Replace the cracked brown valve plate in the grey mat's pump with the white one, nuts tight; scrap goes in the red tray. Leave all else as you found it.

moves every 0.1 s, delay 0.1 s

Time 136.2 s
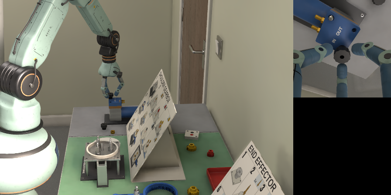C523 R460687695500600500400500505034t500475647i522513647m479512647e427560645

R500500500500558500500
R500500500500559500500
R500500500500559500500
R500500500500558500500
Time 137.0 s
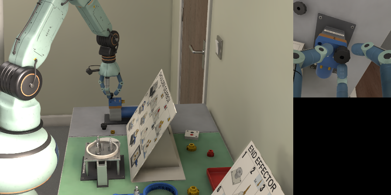C523 R460687695500600500526500597033t500475647i522513647m479512647e427560645

R500500500500559500500
R500499500500558500500
R500499500501558500500
R500500500501558500500
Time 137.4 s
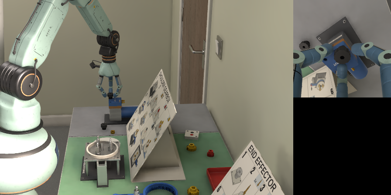C523 R459687695500600500591500541033t500475647i522513647m479512647e427560645

R500500499500558500500
R500500500500559500500
R500500500500559500500
R500500500500558500500t500506500i495497500m504497500
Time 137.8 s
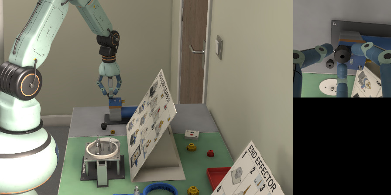C523 R460687695500600500589500454033t500475647i522513647m479512647e427560645

R500500500500558500500
R500500500500554500500t500506500i495497500m505497500
R500500500500534500500t500501500i495497500m505497500
Rt500501499i499500499m505497500
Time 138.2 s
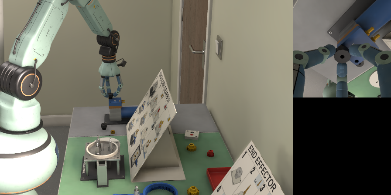C523 R460687695500600500523500403025t500480647i518510647m482510647e427560645

Rt500506497i494498497m504497497
R500500500500494500500t500510496i490495495m508495495
R500500500500474500500m508495495
R500499500500453500500
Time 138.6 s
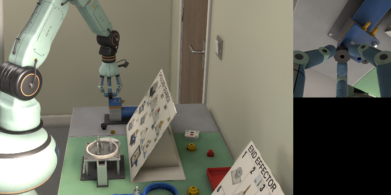C523 R459687695500600500517500401022t500481647i517510647m484509647e427560645

R500499499500444500500i491494495m509495495
R500499499500442500500t500509496i490493495m510494495
R500499500500442500500t500511496i488492494m512494494
R500499500500443500500m512493494
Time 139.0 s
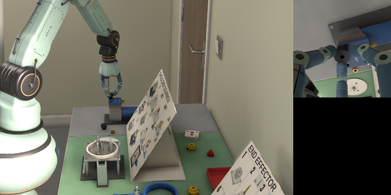C523 R460687695500600500582500443021t500481647i516510647m484509646e427560645

R500499500500442500500i488491494
R500499500500442500500t500511495
R500499500500442500500
R500500500500442500500
